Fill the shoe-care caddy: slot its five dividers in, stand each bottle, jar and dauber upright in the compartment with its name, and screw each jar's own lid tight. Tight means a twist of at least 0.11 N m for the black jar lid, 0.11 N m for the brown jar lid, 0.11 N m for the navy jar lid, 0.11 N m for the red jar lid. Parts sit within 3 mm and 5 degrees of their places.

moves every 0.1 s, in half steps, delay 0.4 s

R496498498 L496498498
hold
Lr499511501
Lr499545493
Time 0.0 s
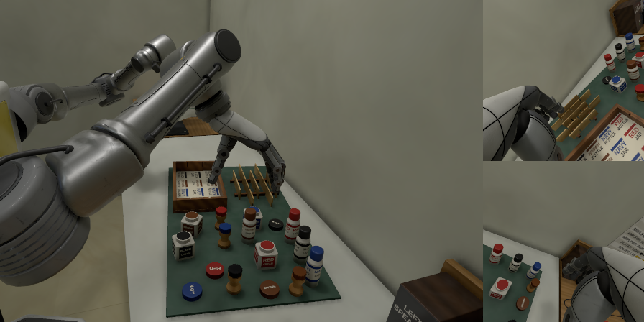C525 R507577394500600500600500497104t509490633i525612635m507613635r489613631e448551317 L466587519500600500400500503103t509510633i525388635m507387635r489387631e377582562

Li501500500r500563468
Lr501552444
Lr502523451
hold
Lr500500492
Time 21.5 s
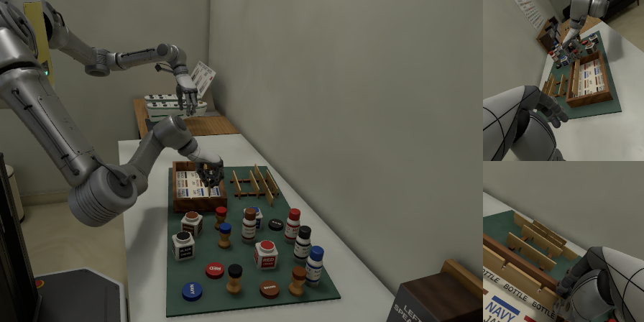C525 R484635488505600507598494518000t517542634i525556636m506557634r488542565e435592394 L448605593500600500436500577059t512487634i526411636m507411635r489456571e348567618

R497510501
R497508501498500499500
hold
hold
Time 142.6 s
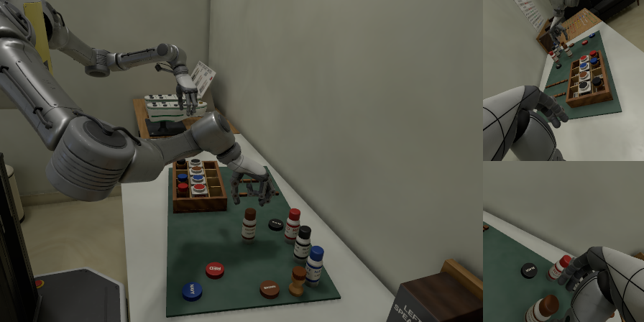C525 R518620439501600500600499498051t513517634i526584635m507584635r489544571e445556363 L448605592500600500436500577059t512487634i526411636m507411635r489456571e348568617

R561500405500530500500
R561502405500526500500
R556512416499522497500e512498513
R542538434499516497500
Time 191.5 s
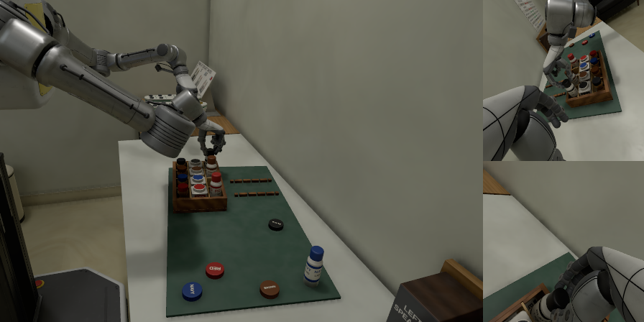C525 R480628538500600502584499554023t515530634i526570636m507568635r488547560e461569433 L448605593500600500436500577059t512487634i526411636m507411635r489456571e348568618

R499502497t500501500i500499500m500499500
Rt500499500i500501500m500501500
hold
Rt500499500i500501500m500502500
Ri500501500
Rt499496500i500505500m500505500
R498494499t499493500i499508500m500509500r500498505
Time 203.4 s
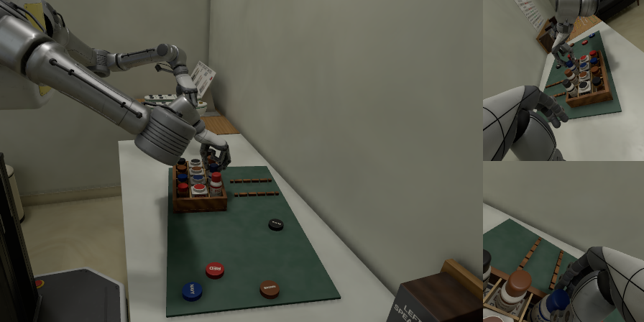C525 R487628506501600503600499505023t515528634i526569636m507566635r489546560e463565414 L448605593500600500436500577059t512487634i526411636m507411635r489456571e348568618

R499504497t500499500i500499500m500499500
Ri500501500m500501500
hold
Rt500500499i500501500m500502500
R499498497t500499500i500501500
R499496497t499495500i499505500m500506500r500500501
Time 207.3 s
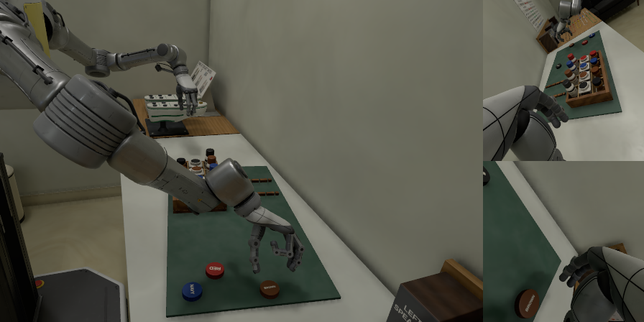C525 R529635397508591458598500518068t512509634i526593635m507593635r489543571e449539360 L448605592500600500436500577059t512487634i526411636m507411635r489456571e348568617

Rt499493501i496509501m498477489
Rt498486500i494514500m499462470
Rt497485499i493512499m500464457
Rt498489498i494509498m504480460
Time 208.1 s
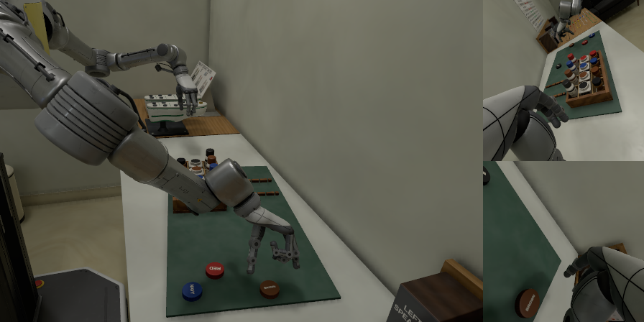C525 R529635397508591458598500518071t509493634i518609635m507550596r489543571e449539360 L448605592500600500436500577059t512487634i526411636m507411635r489456571e348568617

hold
Rt501505501i500498501
R498502499t501509501i500495501
R498506499t502511501i500492501
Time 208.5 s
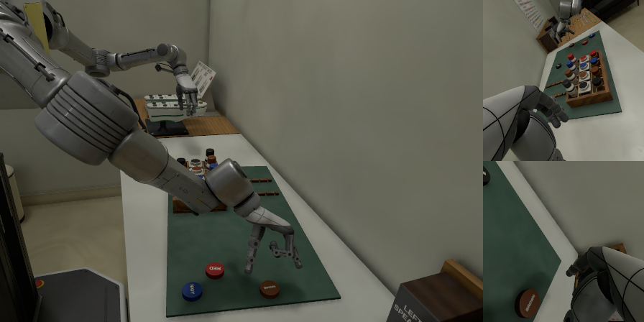C525 R529635397508591458598500518074t509490633i516613634m507547581r489543571e449539360 L448605592500600500436500577059t512487634i526411636m507411635r489456571e348568617

R497512501t502510500i500491500
R497514501t502510500i500490500
R498518499t501505500i500490500
R498520499t501504500i500495500
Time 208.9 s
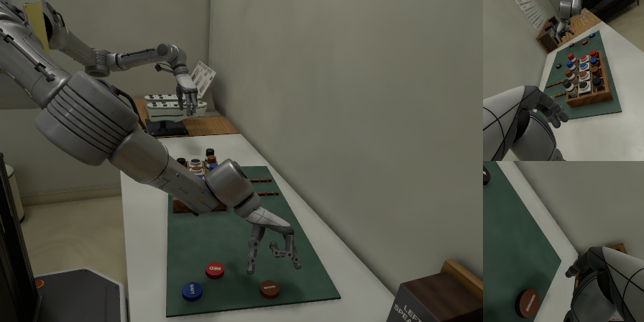C525 R529635397508591458598500518065t510497634i516608635m507547580r489543571e449539360 L448605592500600500436500577059t512487634i526411636m507411635r489456571e348568617

R498522499
R497520501t500508500i500495500m500500499r500500499
R498516499t500501500i500498500m500499500r500500501
R498514499t500499500m500500501r500500501
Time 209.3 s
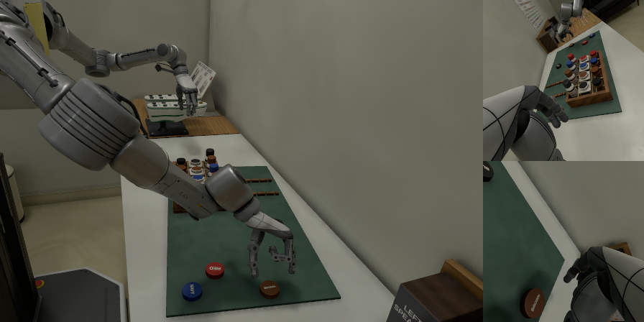C525 R529639397508591458598500518048t511507634i516595635m507547580r489543571e449541361 L448605592500600500436500577059t512487634i526411636m507411635r489456571e348568617

R498510499m500500501
R497508501i500501500
R498502499
hold
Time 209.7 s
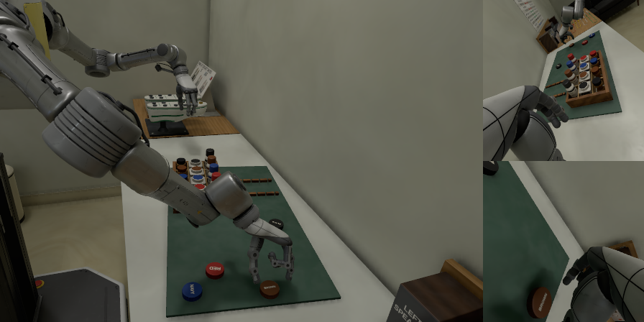C525 R529643397508591458598500518042t512511634i516592635m507547580r489543571e449545362 L448605592500600500436500577059t512487634i526411636m507411635r489456571e348568617

hold
hold
hold
hold
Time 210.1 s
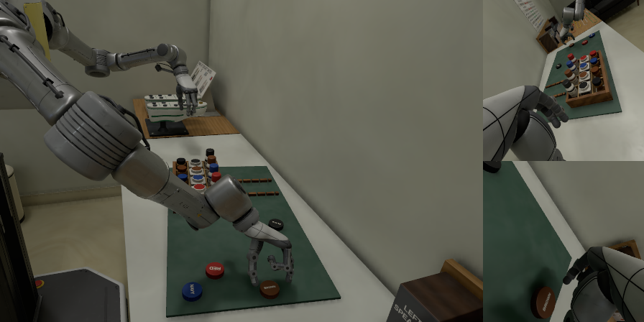C525 R529645397508591458598500518045t512509634i516593635m507547581r489543572e449546362 L448605592500600500436500577059t512487634i526411636m507411635r489456571e348568617

R497498503
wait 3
R499506497t500502500i500496500
R501514498t501503500i500495500
R501524498i500495500
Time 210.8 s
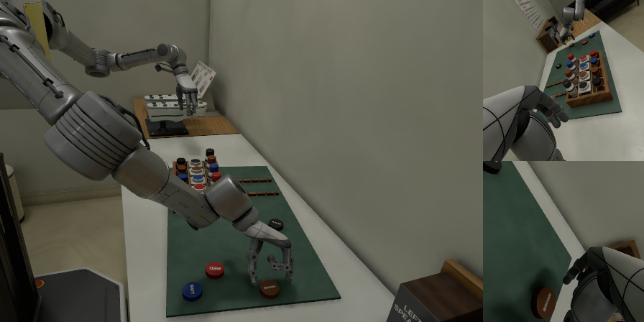C525 R529645398508591458598500518045t512509634i516593635m507547581r489543572e449546363 L448605592500600500436500577059t512487634i526411636m507411635r489456571e348568617

R500528500t501503500i500495500
R497524501t501503500i500495500
R498516499i500495500
R498508499t501503500i500495500
Ri500495500
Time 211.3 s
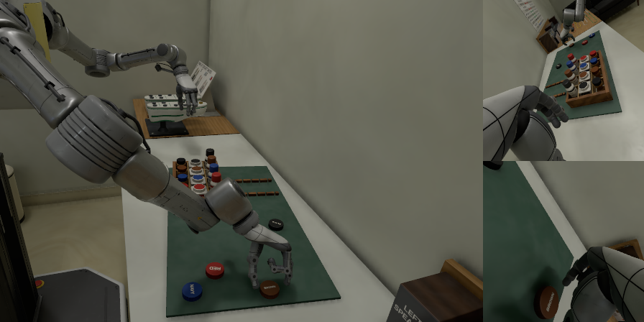C525 R529649397508591458598500518039t512512634i516588635m507547581r489543572e449550364 L448605592500600500436500577059t512487634i526411636m507411635r489456571e348568617

R497500501t501502500i500495500
Rt501503500i500495500
Rt501504500i500495500
R498498499t501504500i500495500
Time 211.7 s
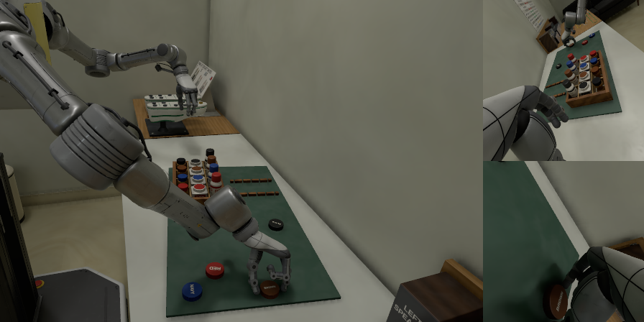C525 R529652397508591458598500518034t513515634i516582635m507547581r489543572e449552365 L448605592500600500436500577059t512487634i526411636m507411635r489456571e348568617

Rt500501500i500498499
Rt500505500i501493499m500500498r500500499
Rt501511498i502488497m500500496r500500497
Rt501515498i502486497
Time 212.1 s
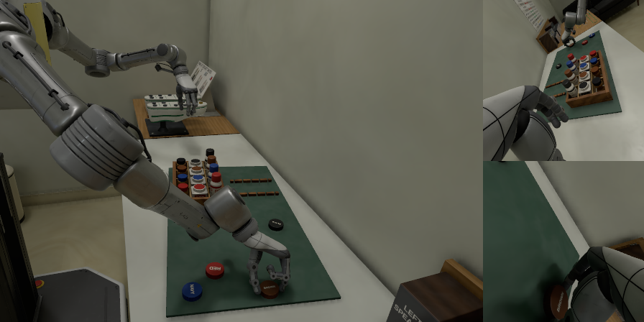C525 R529652398508591458598500518028t513518634i516578636m507547581r489543572e449552365 L448605592500600500436500577059t512487634i526411636m507411635r489456571e348568617

Rt501514498m500500497r500500497
R498496499t501515498i501486497m500500497r500500497
R498482499t501515498m500500497r500500497
R497460501t501515498m500500497r500500497
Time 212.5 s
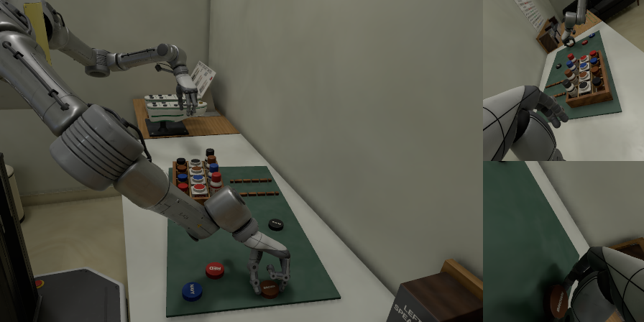C525 R529652398508591458598500518026t513519634i517576635m507547578r489543570e449552365 L448605592500600500436500577059t512487634i526411636m507411635r489456571e348568617

R495434509500496500500t501515498m500500497r500501497e507452486
R487414519500492500500t500510499i501490498m500500497r500501497
R478408539500484500500t500511498i501488498m500500497r500501497
R467412558499476502500t501513498i502487497m500500497
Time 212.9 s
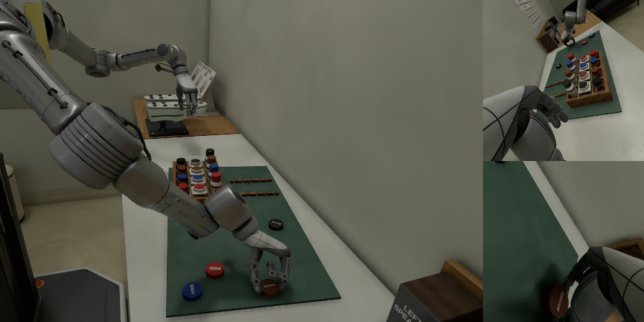C525 R529649398508591458598500518026t514520634i516576635m507547573r489543566e449550364 L448605592500600500436500577059t512487634i526411636m507411635r489456571e348568617

R459426574499470502500t501515498i502485497m500501498r500501498
R455440586499464502500t500515498m500501498e505466498
R450456593502458501500t501515498i502486497m500501499r500502499e508476503
R447464596502452501500t501515497
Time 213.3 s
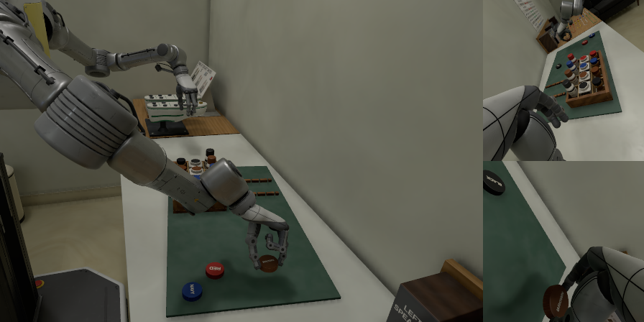C525 R525631405513590459596499529026t513519634i516576635m507547570r489545562e448538359 L448605592500600500436500577059t512487634i526411636m507411635r489456571e348568617

R444472597499446502500t501515497
R445478599499438502500t501515497
R447486596502434501500t501515498
R448490592502432501500t501515498e515490516
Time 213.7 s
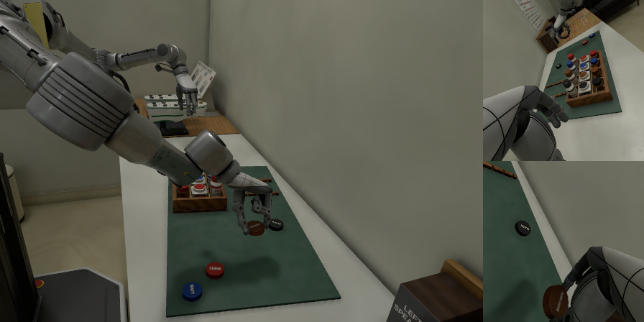C525 R516621424524590465584499555026t513519634i516575635m507548568r489547560e449532358 L448606592500600500436500577059t512487634i526411636m507411635r489456571e348568618

R449492588502432501500t501515498
R452496587501432503500t501515497
R453498583501432503500t501515497
R455498584501432503500t501515497
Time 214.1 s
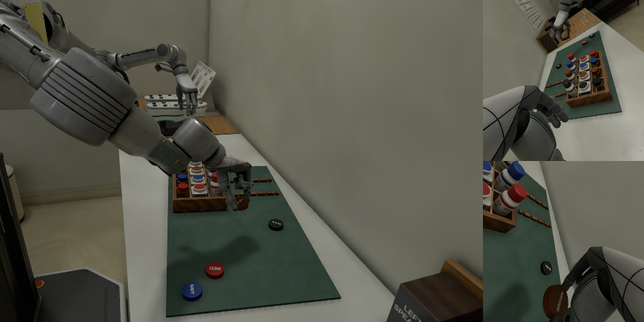C525 R506618444537590478551500586026t513520634i516575635m507548568r489547560e450531359 L448605592500600500436500577059t512487634i526411636m507411635r489456571e348568618

R453498585502430501500t500515498
R453498589502432501500t500514498
R452498593501432503500t500515498
R450498599499436502500t501515497
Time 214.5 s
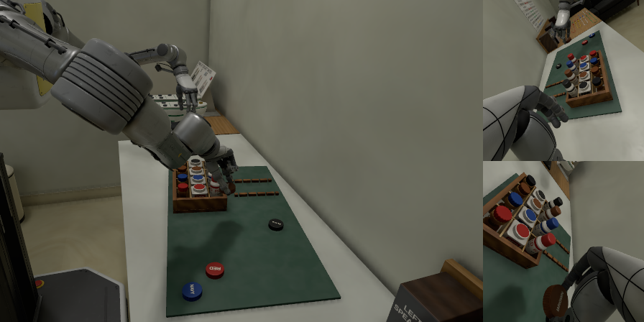C525 R497617462543590497506501600026t514520634i517575636m507548568r489547560e456528365 L448605592500600500436500577059t512487634i526411636m507411635r489456571e348568617

R450498599499442502500t501515497
R449498601499446502500t501515497
R450498599499452502500t500515498
R450500599500460500500t500515498
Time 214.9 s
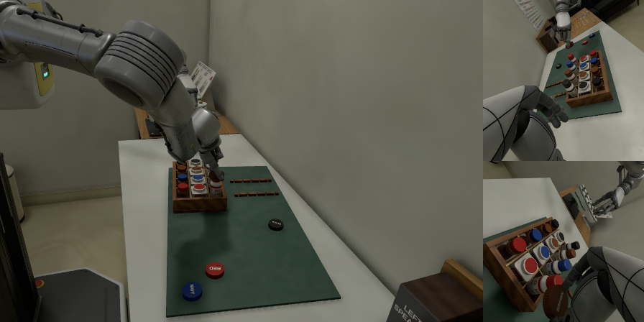C525 R488617482539590517460500592026t513520634i517575635m507548568r489547560e466521382 L448605592500600500436500577059t512487634i526411636m507411635r489456571e348568617

R450504599500466500500t500515498
R452512593500470500500t500515498
R463540568500480500500t500515497
R478564539500490500500t500515497
